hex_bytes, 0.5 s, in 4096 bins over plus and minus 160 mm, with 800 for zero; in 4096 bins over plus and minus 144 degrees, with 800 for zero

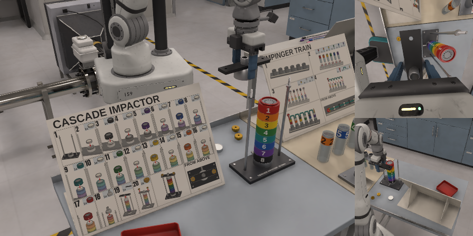R 182 409 960, 1 100 -1, 50 -1 -87, 57. Base. Camera 683, -2 51 86, 100 3 0

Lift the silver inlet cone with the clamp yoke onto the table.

7924ECD8680080080090A800800800
